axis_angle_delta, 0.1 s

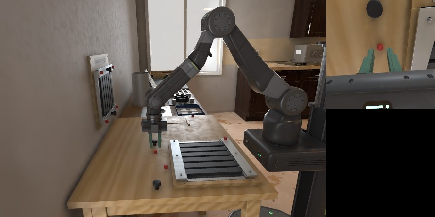R 615 -16 42, 0 0 -100, -100 -1 0, 26. Base. Camera 591 824 464, -2 -96 -29, -100 3 -3

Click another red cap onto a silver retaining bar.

position: 0.0 -0.1 -0.7; rotation: 0.63 0.63 -0.46 0.1
base: 0.0 0.0 0.0
